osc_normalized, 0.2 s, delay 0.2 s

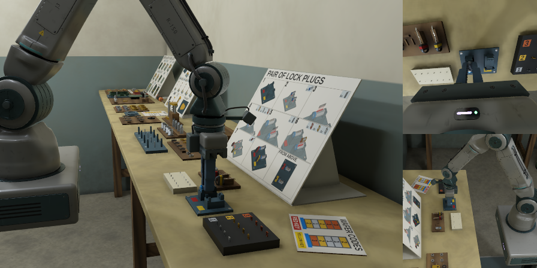R 443 -163 40, 0 3 -100, 0 -100 -3, 11. Camera 205 -948 331, 27 94 -22, 96 -27 0

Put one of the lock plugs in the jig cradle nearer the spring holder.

[0.000, 0.000, 0.000, 0.000, 0.000, 0.000, 0.53]
